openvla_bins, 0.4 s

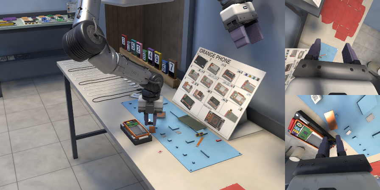R 33 104 1205, 0 92 40, 99 5 -11, 21. L 304 -156 854, 37 93 -5, -76 27 -59, 63. Base. Camera 645, 0 -91 -41

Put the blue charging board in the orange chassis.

113 139 110 128 47 93 49 128 128 128 128 128 128 171 128 128 128
